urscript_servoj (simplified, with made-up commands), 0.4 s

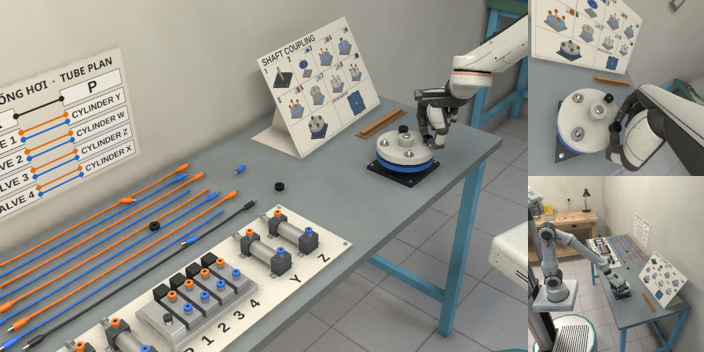R joints -10 0 136 -67 26 80, 535 30 78, 0 0 -100, 92 -40 0, 9, tips 23 44 155, 26 85 156, 9 63 99, -14 59 88, -31 57 79. Torso joints 516. Base. Camera -411 1035 880, 73 -39 -56, -50 -87 -4
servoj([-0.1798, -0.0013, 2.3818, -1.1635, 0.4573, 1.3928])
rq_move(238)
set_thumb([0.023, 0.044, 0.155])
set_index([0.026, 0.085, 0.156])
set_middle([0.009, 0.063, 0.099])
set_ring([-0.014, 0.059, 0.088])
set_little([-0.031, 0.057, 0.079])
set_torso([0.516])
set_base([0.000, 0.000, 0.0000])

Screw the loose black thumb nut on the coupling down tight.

servoj([-0.1826, -0.0004, 2.3802, -1.1643, 0.4604, 1.3934])
rq_move(225)
set_thumb([0.020, 0.040, 0.155])
set_index([0.029, 0.090, 0.156])
set_ring([-0.014, 0.059, 0.087])
set_base([0.000, 0.000, 0.0001])
